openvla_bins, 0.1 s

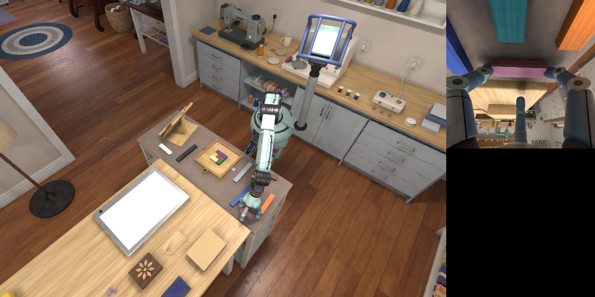R 122 356 1292, -25 85 47, 47 53 -71, 83, tips 0 -57 147, 42 28 147, -35 20 146. Base. Camera 2126, 0 -62 -79

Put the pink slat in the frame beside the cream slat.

128 124 124 128 128 128 120 128 128 128 128 128 128 128 128 128 128 128 128
